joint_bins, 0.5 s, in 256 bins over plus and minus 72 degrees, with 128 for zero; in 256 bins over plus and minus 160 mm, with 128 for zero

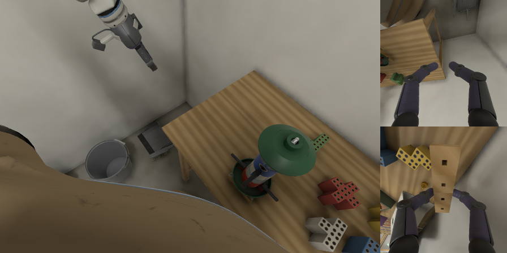R joints 113 50 -134 83 -75 7 126, 396 -517 148, -4 -23 -97, 99 -11 -1, 32, tips 0 -25 145, 0 23 146. L joints 121 55 -116 114 -63 9 20, 424 300 233, 26 -22 -94, 64 77 0, 21, tips 0 19 146, 0 -19 146. Torso joints 559. Base. Head 23 60. Camera 79 26 592, 46 20 -87, 39 -92 0

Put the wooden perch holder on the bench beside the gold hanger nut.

91 126 141 84 139 132 130 34 128 128 128 128 128 128 128 128 128 128 128 128 128 43 128 128 128 128 128 128 128 128 128 128 128 128
